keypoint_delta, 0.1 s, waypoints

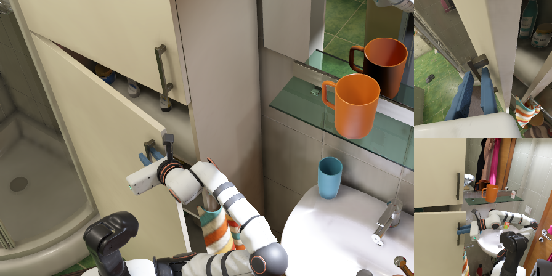R -266 1380 1096, -48 35 80, 86 0 51, 22. Camera 2631, -7 77 64, 100 9 0

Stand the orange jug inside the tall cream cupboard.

R503496492501500501500500501
